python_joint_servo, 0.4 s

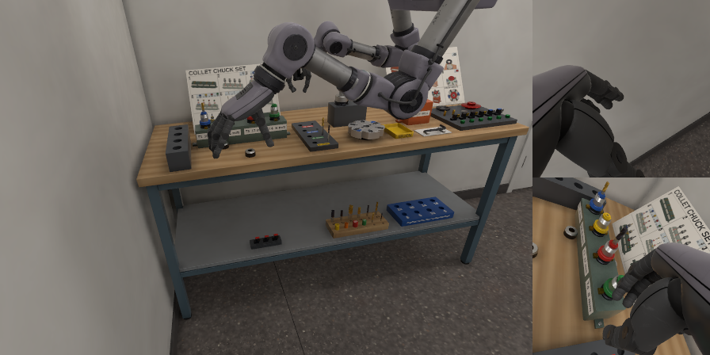R joints -31 7 139 -16 -77 38, 286 -340 1040, 1 1 -100, 84 -55 0, 30, tips 15 24 124, 22 69 125, 5 69 125, -11 40 65, -27 38 60. L joints 20 -3 102 -3 -85 -1, 569 255 1086, 0 0 -100, -100 0 0, 96, tips 15 12 123, 26 -105 124, 5 -106 125, -16 -106 122, -40 -102 103. Torso joints 635. Base. Camera 612 882 1357, -12 -86 -49, -98 17 -5
right.servo_j([-0.547, 0.117, 2.422, -0.282, -1.350, 0.661])
right.gripper.move(0.030)
right.move_thumb(0.015, 0.024, 0.124)
right.move_index(0.022, 0.069, 0.125)
right.move_middle(0.005, 0.069, 0.125)
right.move_ring(-0.011, 0.040, 0.065)
right.move_little(-0.027, 0.038, 0.060)
left.servo_j([0.350, -0.049, 1.773, -0.044, -1.478, -0.010])
left.gripper.move(0.096)
left.move_thumb(0.015, 0.012, 0.123)
left.move_index(0.026, -0.105, 0.124)
left.move_middle(0.005, -0.106, 0.125)
left.move_ring(-0.016, -0.106, 0.122)
left.move_little(-0.040, -0.102, 0.103)
torso.move(0.635)
base.move(0.000, 0.000, 0.000)

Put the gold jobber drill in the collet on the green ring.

right.servo_j([-0.894, 0.019, 2.385, -0.374, -0.957, 0.677])
right.move_ring(-0.012, 0.040, 0.066)
right.move_little(-0.027, 0.038, 0.059)
left.servo_j([0.350, -0.051, 1.772, -0.048, -1.476, -0.011])
